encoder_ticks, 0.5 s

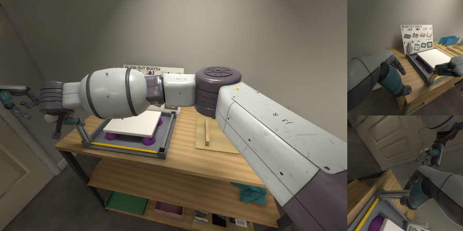R joints 120 0 -93 87 46 -59 16, 761 338 151, 56 -16 -81, 30 95 1, 7, tips 22 39 153, 24 78 155, 9 56 79. L joints 93 48 -25 49 94 -96 -23, 823 522 189, -28 -49 -82, -87 49 0, 25, tips 22 -26 154, 22 -90 155, 9 -54 93. Torso joints 406. Base. Head -9 36. Camera 232 -14 533, 80 -12 -59, -15 -99 0
3410,2052,989,3037,2572,1376,2228,7,22,39,153,24,78,155,9,56,79,3107,2594,1761,2606,3123,951,1788,25,22,-26,154,22,-90,155,9,-54,93,406,0,0,2048,1950,2458

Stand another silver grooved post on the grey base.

3410,2052,990,3037,2573,1375,2227,11,22,37,153,24,80,155,9,56,79,3107,2594,1761,2606,3123,951,1788,25,21,-26,154,22,-90,155,8,-54,93,406,0,0,2048,1948,2458
